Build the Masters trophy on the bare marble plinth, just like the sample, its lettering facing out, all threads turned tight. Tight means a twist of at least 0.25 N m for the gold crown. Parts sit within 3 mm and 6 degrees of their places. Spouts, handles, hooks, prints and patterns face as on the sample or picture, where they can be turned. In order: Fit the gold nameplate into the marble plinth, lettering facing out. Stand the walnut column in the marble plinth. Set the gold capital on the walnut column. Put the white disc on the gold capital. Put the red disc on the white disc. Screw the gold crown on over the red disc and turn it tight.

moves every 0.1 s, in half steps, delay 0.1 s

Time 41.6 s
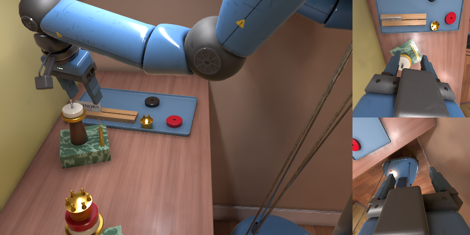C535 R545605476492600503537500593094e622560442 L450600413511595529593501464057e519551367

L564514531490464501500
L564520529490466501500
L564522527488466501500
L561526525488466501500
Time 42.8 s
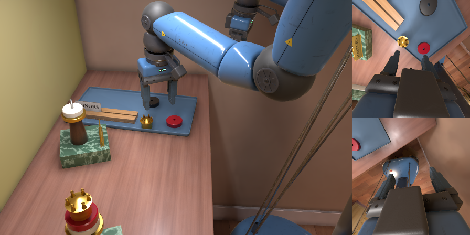C535 R545605476492600503537500593094e622560442 L491619431498600504590501543061e545560369

L535544520496484496500
L522532514
L511522509
L507512505
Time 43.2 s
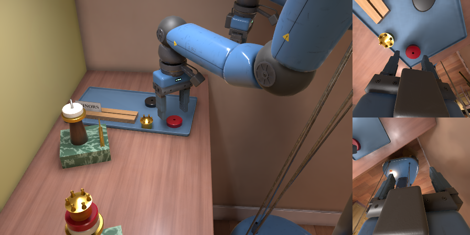C535 R545605476492600503537500593094e622560442 L499629436500600500584500554061e546559372

hold
L500500500500498500500
hold
hold
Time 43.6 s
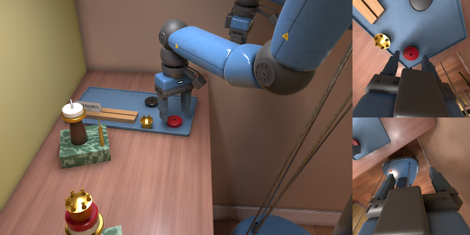C535 R545605476492600503537500593094e622560442 L500630436500600500584500555061e546559372

L500510498
L500520498
L500522500
L500520500
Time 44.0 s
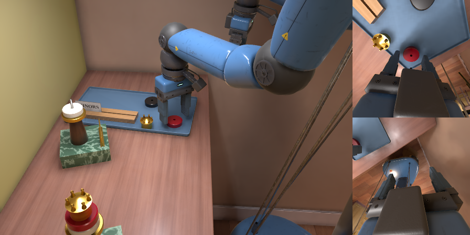C535 R545605476492600503537500593094e622560442 L500633436500600500584500555061e546559372

L500516500
L500510500
L500506500
hold
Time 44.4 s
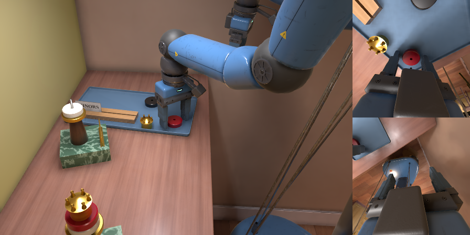C535 R545605476492600503537500593094e622560442 L500637436500600500584500555061e545559373

hold
L500498500500500500471
hold
hold
hold
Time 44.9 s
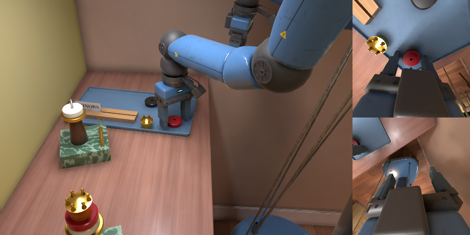C535 R545605476492600503537500593094e622560442 L500637436500600500584500555061e545559373

hold
hold
hold
hold
L498484500
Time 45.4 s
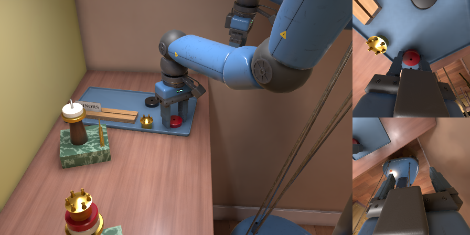C535 R545605476492600503537500593094e622560442 L500637436500600500584500555044e545559373

L494466497
L479450488
L462440482
L445436474
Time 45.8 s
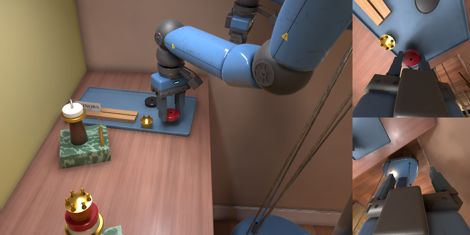C535 R545605476492600503537500593094e622560442 L497628435500600500584500555044e545559372

L434438471
L430442470
L430446468
L428446466
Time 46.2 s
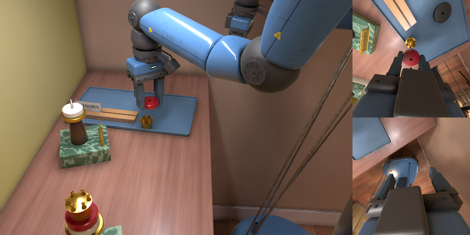C535 R545605476492600503537500593094e622560442 L482615428500600500584500555044e540558372

L428446466
L428448466
L428450466
L426452466
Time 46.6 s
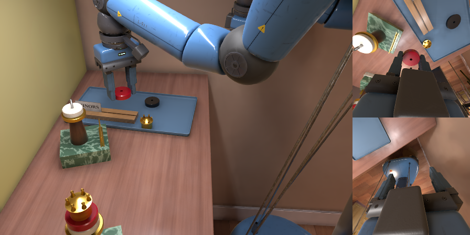C535 R545605476492600503537500593094e622560442 L466603420500600500584500555044e531555373

L425456464
L427468460
L431482460
L444494468
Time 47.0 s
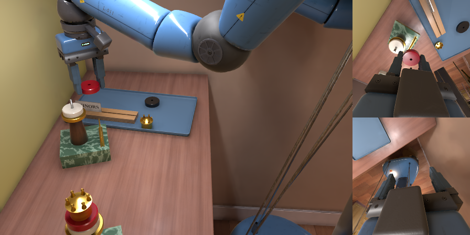C535 R545605476492600503537500593094e622560442 L449595412500600500584500555044e520550374

L461502476
L478506484
L487504491
L494502497
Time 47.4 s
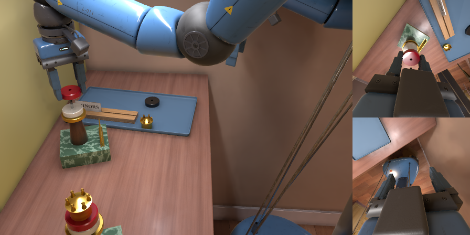C535 R545605476492600503537500593094e622560442 L441596407500600500584500555044e514546373

hold
hold
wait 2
L502510500
L502520500
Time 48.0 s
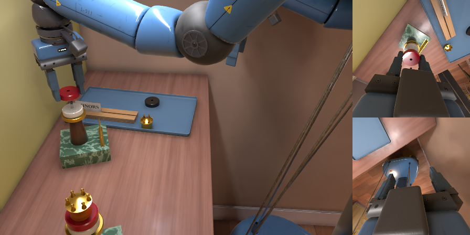C535 R545605476492600503537500593094e622560442 L441596407500600500584500555044e513546373

L500528500
L500530500
L500526500
L500518500
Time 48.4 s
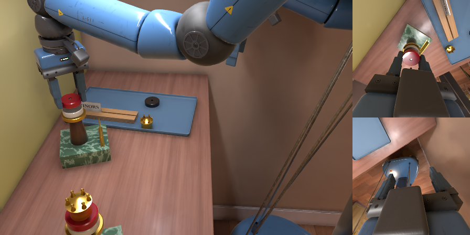C535 R545605476492600503537500593094e622560442 L441602407500600500584500555044e513546373

L502508500
hold
hold
hold
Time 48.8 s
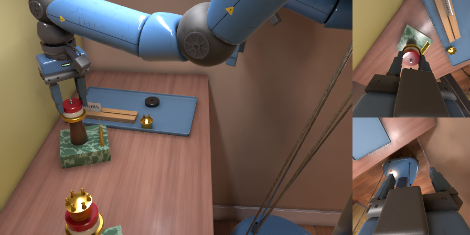C535 R545605476492600503537500593094e622560442 L441604407500600500584500555044e514546373

L500500500500500500512
hold
hold
hold
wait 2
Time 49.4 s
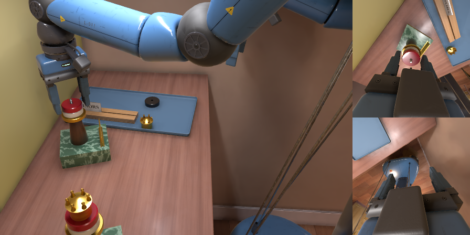C535 R545605476492600503537500593094e622560442 L441604407500600500584500555056e514546373

L500498500
L502484502
L504466504500494500500
L517450510500480500500
L534444518500464500495
